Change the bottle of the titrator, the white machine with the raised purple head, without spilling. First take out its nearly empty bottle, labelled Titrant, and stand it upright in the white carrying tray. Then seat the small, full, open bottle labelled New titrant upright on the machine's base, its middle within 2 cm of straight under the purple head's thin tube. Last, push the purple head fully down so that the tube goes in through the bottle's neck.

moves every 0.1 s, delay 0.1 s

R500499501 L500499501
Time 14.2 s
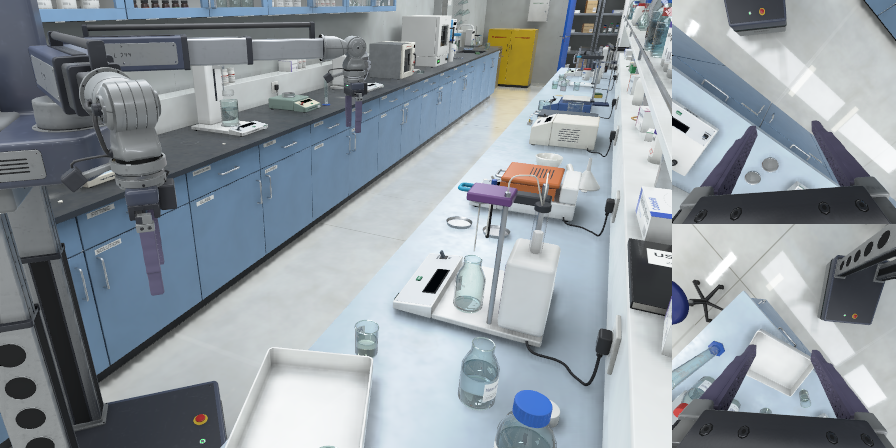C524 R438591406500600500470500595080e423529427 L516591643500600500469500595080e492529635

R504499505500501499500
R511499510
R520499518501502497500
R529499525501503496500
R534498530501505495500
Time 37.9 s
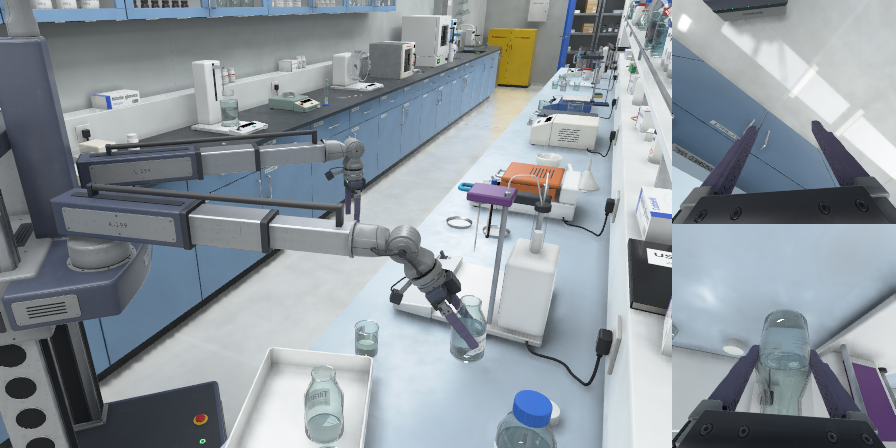C524 R575656465561579489518500598069e512607479 L516670643500600500469500595080e492607635

R508494550500501497500
R510494549500501497500
R512494547499501498500
R513496544500501499500
R513498541500501500500
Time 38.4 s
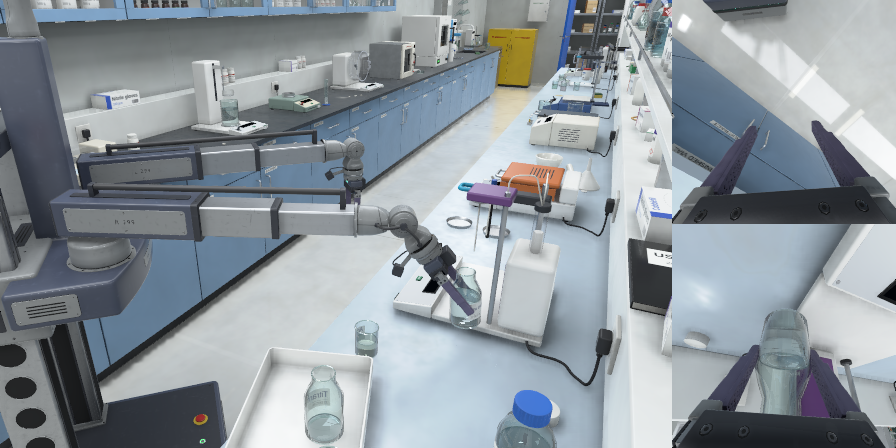C524 R581654494564576487520500598069e516607503 L516670643500600500469500595080e492607635

R510500531500501502500
R508502523501501503500
R506502515501501503500
R503502509501500503500
R501502505501500503500
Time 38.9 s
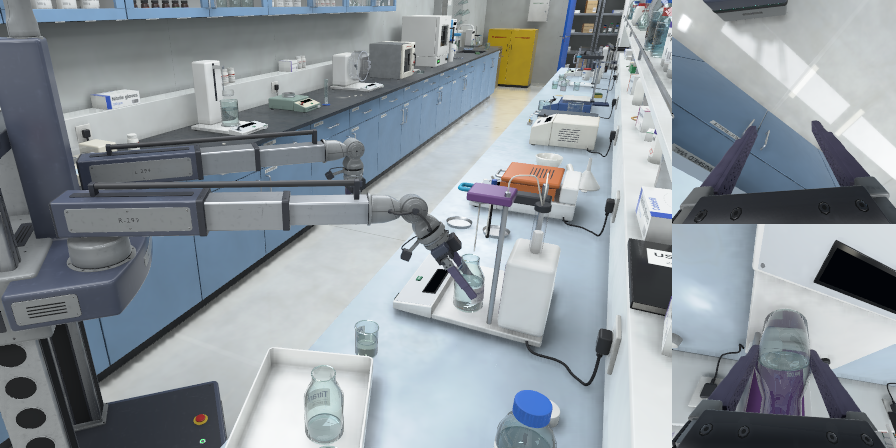C524 R586656505560579487522500598069e523607513 L516670643500600500469500595080e492607635

R501502502501500503500
R500500501
hold
hold
hold
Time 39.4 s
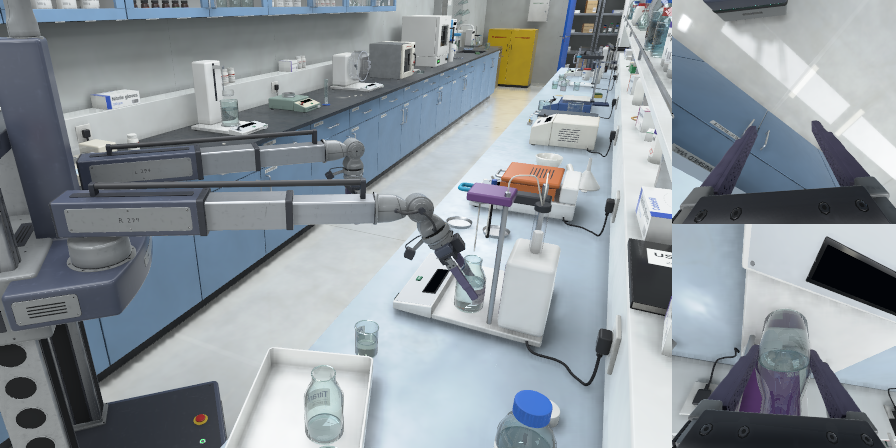C524 R587658506558581487522500598069e525607513 L516670643500600500469500595080e492607636

R499499500500500500510
hold
hold
hold
hold
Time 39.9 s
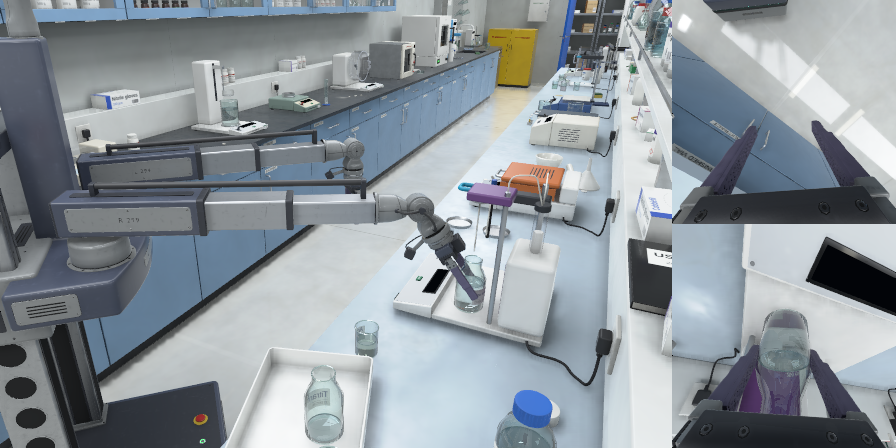C524 R587658506557581487522500598072e525607513 L516670643500600500469500595080e492607635

hold
R498499501
R492499502
R484499503
R475498505
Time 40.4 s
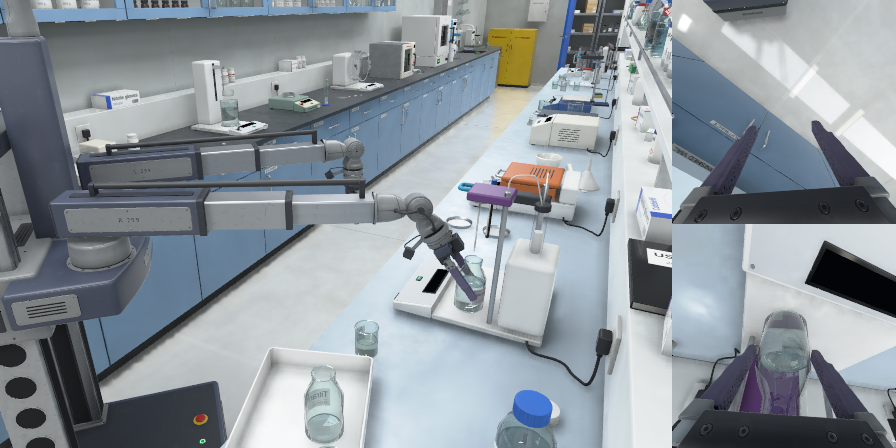C524 R583658507558581487522500598079e522607513 L516670643500600500469500595080e492607635

R469498508
R468499508
R471499507
R478499504
R484499503
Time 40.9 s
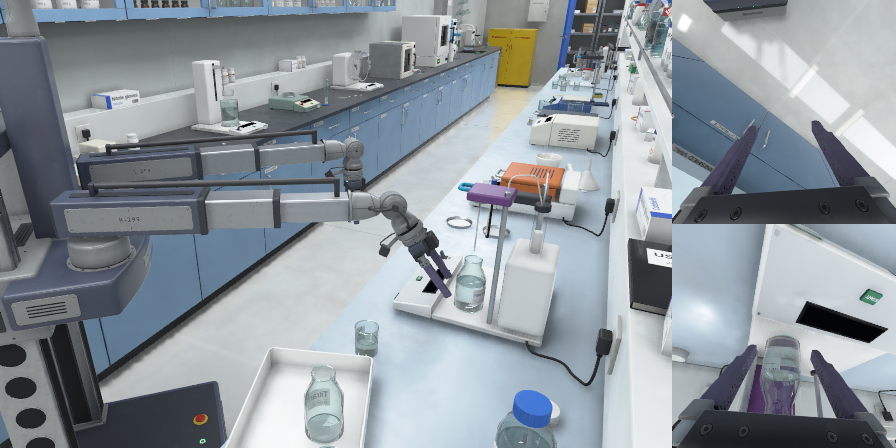C524 R569657510558581487522500598079e507607516 L516670643500600500469500595080e492607636

hold
hold
R499499500
R499499500
hold
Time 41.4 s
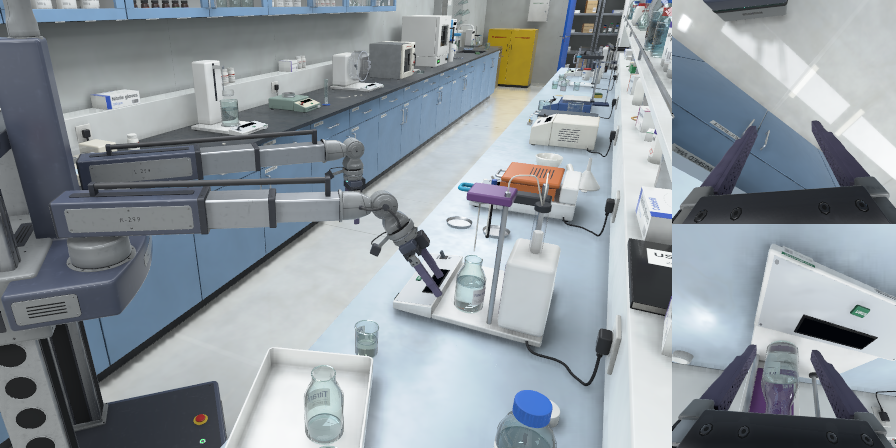C524 R566657511558581487522500598079e505607517 L516670643500600500469500595080e492607636

R499497500 L499497500
R499493500e500494500 L499493500e500494500
R499489500e501490500 L499488500e500490500
R499485500e501486500 L500484500e500486500
R499481500e501482500 L500481500e500482500
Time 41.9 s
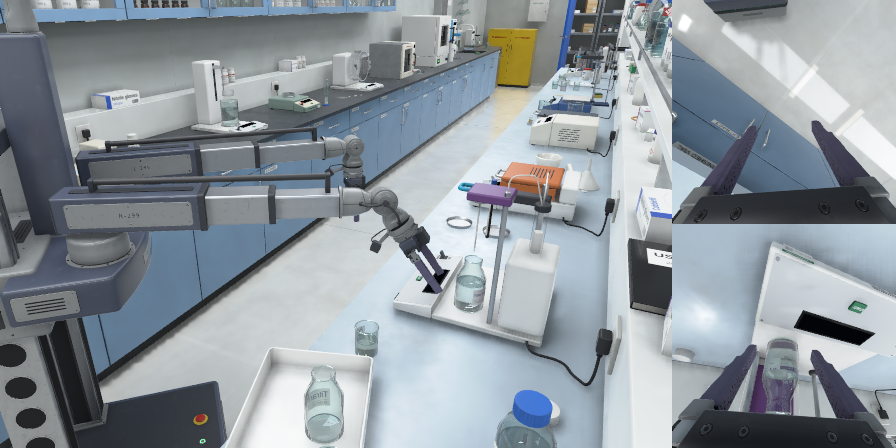C524 R566654511558581487522500598079e505603517 L516666643500600500469500595080e492603636

R500477500e500480501 L499477500e500480500
R500474500e499478501 L499474500e499478500
R499470500e497478501 L499470500e500478500
R499470500e496478501 L499469500e500478500
R499473500e499478501 L499471500e500478500
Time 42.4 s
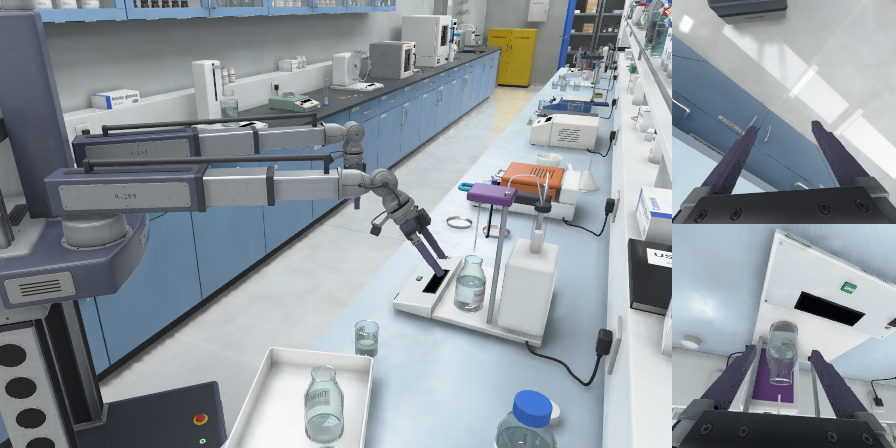C524 R567639511559579487522500598079e504591517 L516652643500600500469500595080e492591636

R499473500e500478500 L499470500e500478500
R499473500e500478500 L499471500e500478500
R499472500e499478501 L499469500e500478500
R499473500e500478501 L500470500e500478500
R499473500e500478501 L500469500e500478500
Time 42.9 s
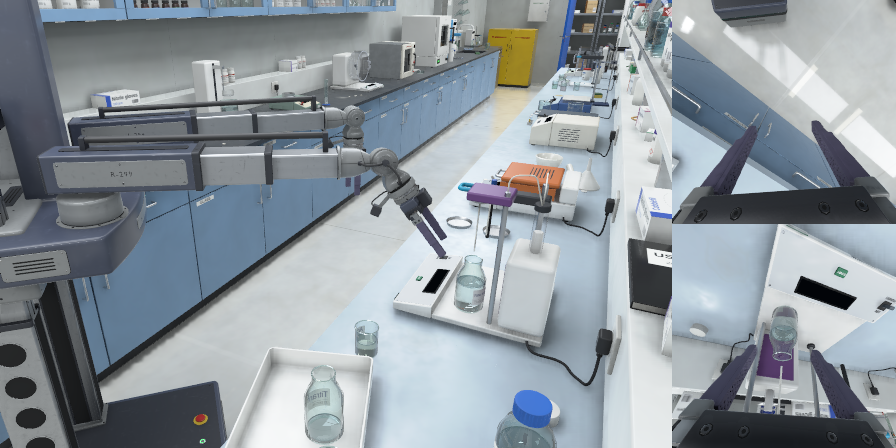C524 R566627511559580487522500598079e504578517 L516640643500600500469500595080e492578636

R500472500e500478500 L499469499e500478500
R500472500e500478500 L499469499e499478500
R499474500e501478500 L499471500e500478500
R499474500e500478500 L499471500e500478500
R499473500e500478500 L499471500e500478500
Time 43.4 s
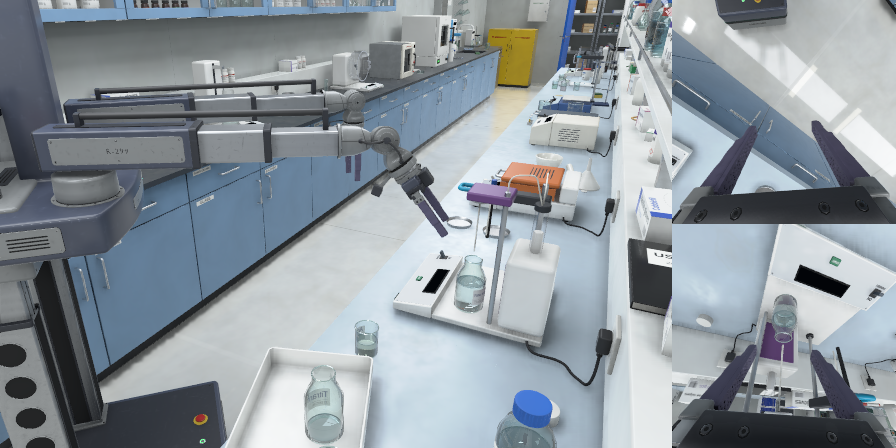C524 R567616511559580487522500598079e504566517 L516629643500600500469500595080e492566635

R499474500e500478500 L499471500e500478500
R499472500e499478501 L499469500e500478500
R499472500e499478501 L499470500e500478500
R499474500e500478500 L499471500e500478500
R499473500e500478500 L499470500e500478500
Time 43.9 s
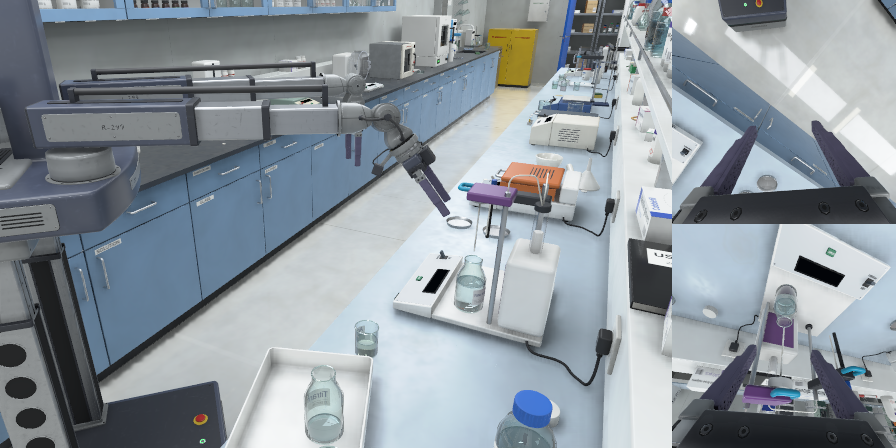C524 R567602511559580487522500598079e504553517 L516615643500600500469500595080e492553635

R499473500e500478500 L499470500e500478500
R499472500e499478501 L499470500e500478500
R499474500e500478500 L499471500e500478500
R499473500e500478500 L499470500e500478500
R499473500e500478500 L499470500e500478500
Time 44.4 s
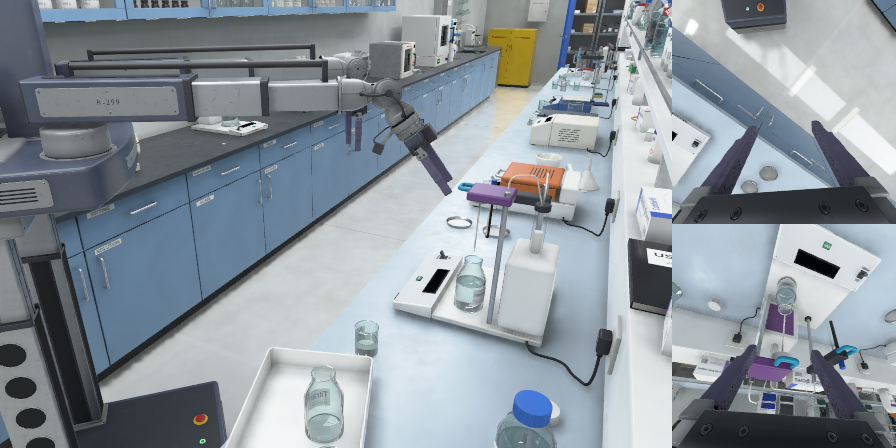C524 R567590511559580487522500598079e504541517 L516602643500600500469500595080e492541635

R499475500e500478500 L499472500e500478500
R499478500e503478500 L499475500e500478500
R499481500e503481500 L500479500e500481500
R499487499e502487500 L500486500e500487500
R499493499e501494500 L499493500e500494500
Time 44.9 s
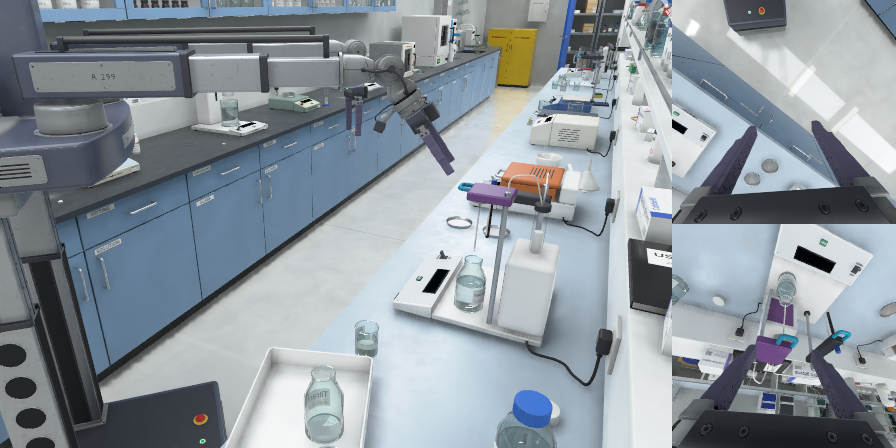C524 R567581511558581487522500598079e505530517 L516593643500600500469500595080e492530635

hold
L499498500
hold
hold
R507501497500499502460 L499498500
R515504494501497504460
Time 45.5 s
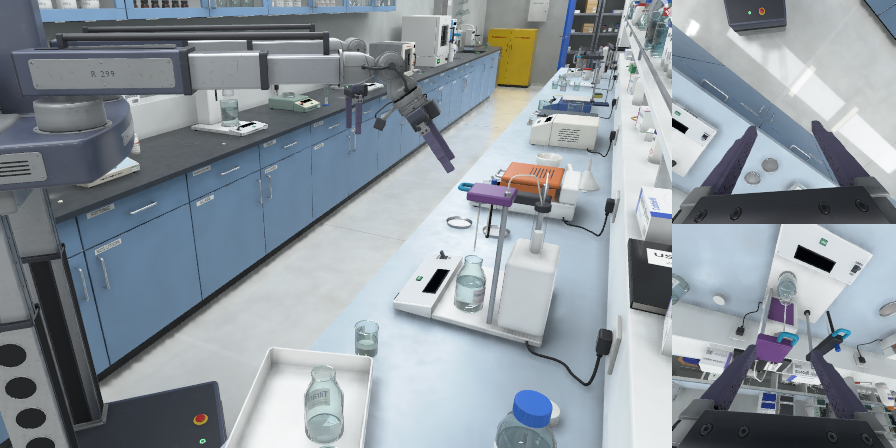C524 R568581510557581488521500598079e507530516 L516592643500600500469500595080e492530635

R524508490502495507460
R529511487502495510460
R528511488502495512460
R521510490501495511460
R513507494501497509460
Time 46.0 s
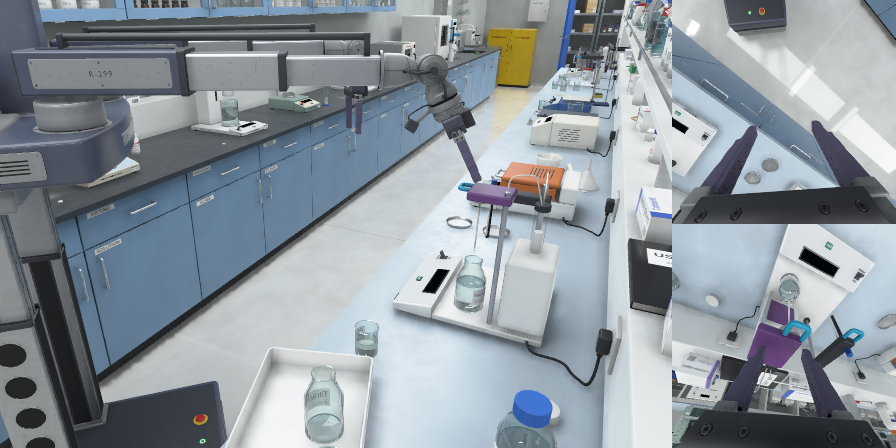C524 R582587504542591495512500599042e530530507 L516593643500600500469500595080e492530635

R507504497501499506460
R502501498500499503467
hold
R499498500500500500500
hold
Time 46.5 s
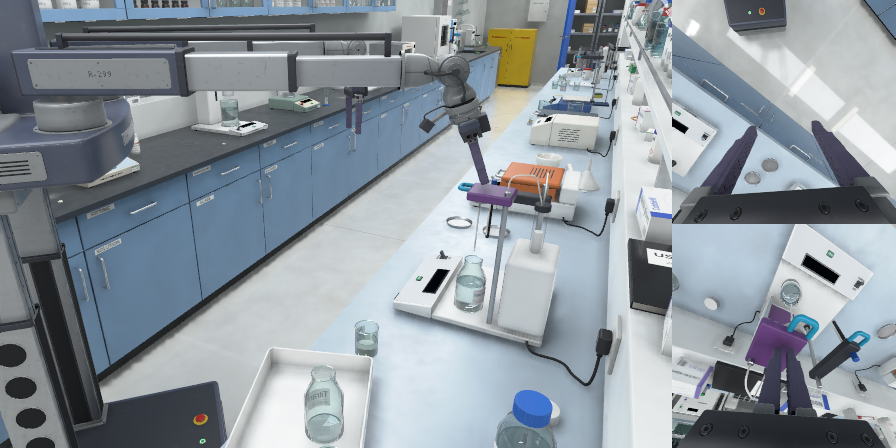C524 R584588503537593496511500599000e536530506 L516592643500600500469500595080e492530635

R499499500 L499499500
R499502500e500503500 L499502500e500503500
R499508500e500510500 L499508500e500510500
R499515500e499517500 L499515500e500517500
R499521500e501520500 L499521500e500520500
